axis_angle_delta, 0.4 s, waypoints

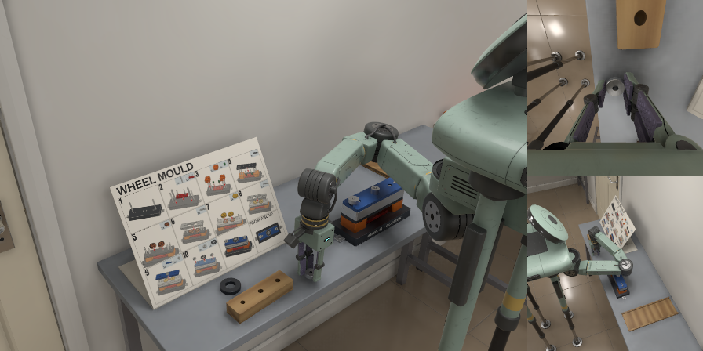R 452 206 33, 0 0 -100, 100 0 0, 28. Base. Camera -223 896 865, 67 -54 -50, -62 -78 0

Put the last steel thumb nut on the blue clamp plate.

position: 1.9 -4.4 6.5; rotation: -0.01 -0.01 1.00 11.2; gripper: 1.8
base: 0.0 0.0 0.0
